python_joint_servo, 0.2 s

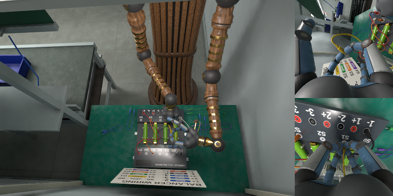R joints -46 -3 17 98 -4 -86 -27, 524 -39 71, 19 0 -98, 57 82 11, 6, tips 0 -13 179, 14 0 178, 0 12 179, -11 0 178. L joints -8 32 12 57 70 -106 -39, 693 -47 325, -25 -94 -22, -78 33 -53, 5, tips 0 15 161, 115 0 177, 0 -9 159, -116 0 177. Torso joints 623. Base. Camera 934 -63 1466, -39 -11 -92, -4 99 -10
right.servo_j([-0.795, -0.047, 0.302, 1.711, -0.074, -1.496, -0.463])
right.gripper.move(0.006)
right.move_thumb(0.000, -0.013, 0.179)
right.move_index(0.014, 0.000, 0.178)
right.move_middle(0.000, 0.012, 0.179)
right.move_ring(-0.011, 0.000, 0.178)
left.servo_j([-0.147, 0.559, 0.215, 0.991, 1.221, -1.851, -0.677])
left.gripper.move(0.005)
left.move_thumb(0.000, 0.015, 0.161)
left.move_index(0.115, 0.000, 0.177)
left.move_middle(0.000, -0.009, 0.159)
left.move_ring(-0.116, 0.000, 0.177)
torso.move(0.623)
base.move(0.000, 0.000, 0.000)

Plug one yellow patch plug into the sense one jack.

right.servo_j([-0.795, -0.047, 0.301, 1.706, -0.074, -1.490, -0.462])
right.gripper.move(0.000)
right.move_thumb(0.000, 0.006, 0.167)
right.move_index(-0.013, 0.000, 0.160)
right.move_middle(0.000, -0.015, 0.159)
right.move_ring(0.015, 0.000, 0.160)
left.gripper.move(0.000)
left.move_thumb(0.000, 0.004, 0.153)
left.move_index(0.116, 0.000, 0.177)
left.move_middle(0.000, 0.005, 0.148)
